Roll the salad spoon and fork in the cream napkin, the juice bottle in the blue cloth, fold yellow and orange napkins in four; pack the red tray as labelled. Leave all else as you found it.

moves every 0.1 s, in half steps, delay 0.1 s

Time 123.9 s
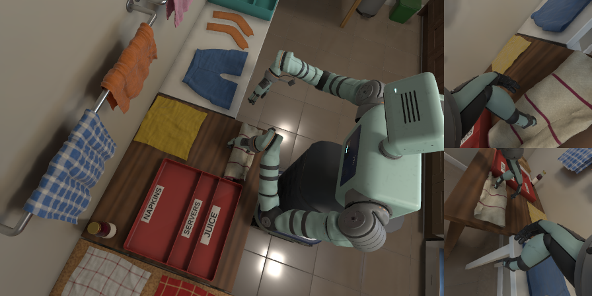C567 R556733408500600500420500440044t513511604i518567605m504568605e635726434 L536744353499600500595501470064t513499604i518423605m503423605e565733279

hold
L501500498
L501506498
L501508498
L501508498
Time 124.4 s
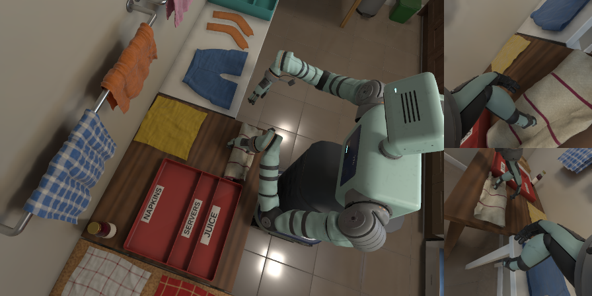C567 R556733408500600500420500440044t513511604i518567605m504568605e635726434 L536745353499600500595501469064t513499604i518423605m503423605e565733278

L501510496
L502510497
L501510498
L499510497
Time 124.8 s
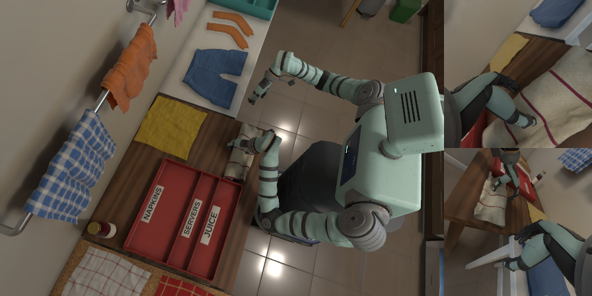C567 R556733408500600500420500440044t513511604i518567605m504568605e635726434 L536748353499600500595501470064t513499604i518423605m503423605e565733277

L501508498
L501508498
L501506498
L501502498
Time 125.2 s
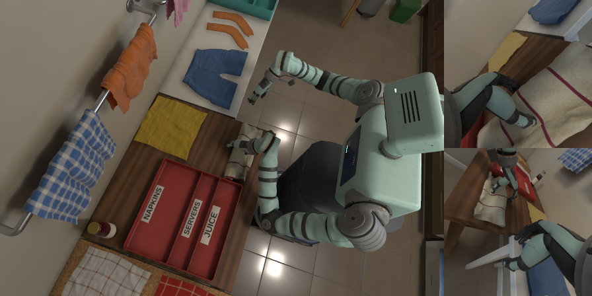C567 R556733408500600500420500440044t513511604i518567605m504568605e635726434 L536751353499600500595501470064t513499604i518423605m503423605e565734276

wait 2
Lt500497500i500502500m500502500
Lt500494500i500505500m500505500
hold
Lt500495500i500505500m500505500
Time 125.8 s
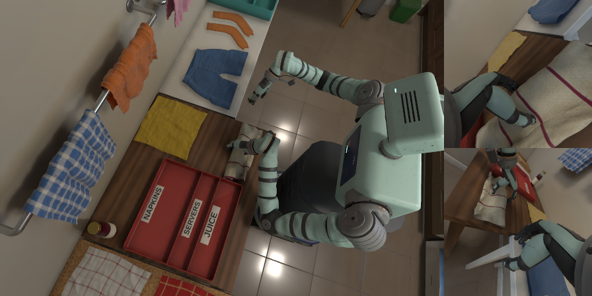C567 R556733408500600500420500440044t513511604i518567605m504568605e635726434 L536751353499600500595501470060t513497604i518424605m503424605e565734276

Lt500495500i500505500m500505500
Lt500495500i500505500m500505500
Lt500495500i500505500m500505500
Lt500495500i500505500m500505500
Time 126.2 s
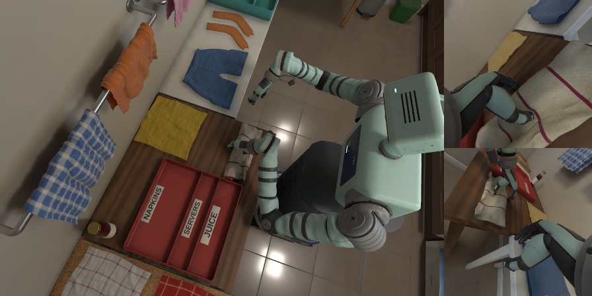C567 R556733408500600500420500440044t513511604i518567605m504568605e635726434 L536751353499600500595501470046t513490604i518431605m503431605e565734276

Lt500496500i500505500m500505500
Lt500496500i500505500m500505500
Lt500496500i500505500m500505500
Lt500496500i500505500m500505500
